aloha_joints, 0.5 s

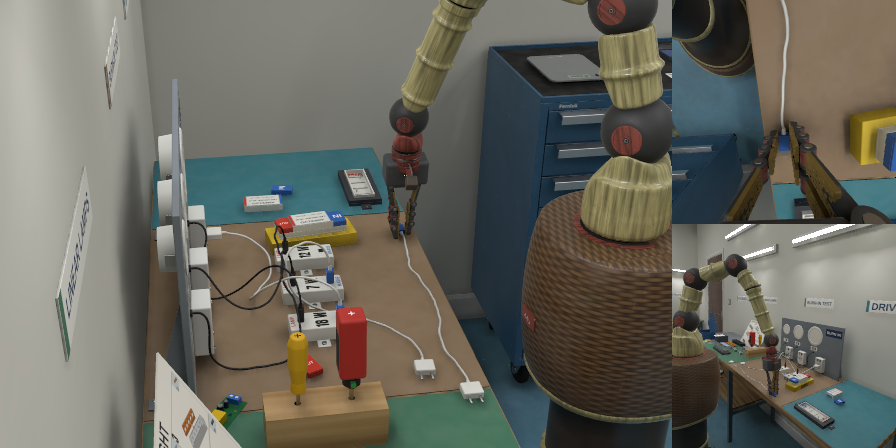R joints 45 15 45 98 -19 18 66, 363 -369 23, -1 -14 -99, 100 -4 0, 17. Torso joints 241. Base. Camera 831 1417 982, -16 -87 -46, -98 18 0
[0.781, 0.260, 0.777, 1.715, -0.339, 0.309, 1.154, 0.13, 0.241, 0.000, 0.000, 0.000]

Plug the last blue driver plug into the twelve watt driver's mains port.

[0.864, 0.245, 0.634, 1.708, 0.189, 0.465, 0.735, 0.00, 0.241, 0.000, 0.000, 0.000]
